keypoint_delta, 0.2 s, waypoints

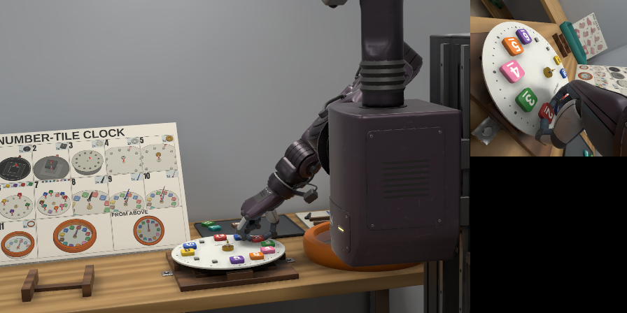R 26 459 1592, -6 96 26, -97 0 -23, 12, tips 15 22 91, 14 56 91, 6 38 53, -8 36 47, -18 35 43. Base. Camera 1276, -1 17 99, 100 4 0

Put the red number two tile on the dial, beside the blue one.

R500500500489501497512501503t500506498i501494498m500500500r500500500l501499501 B500500500
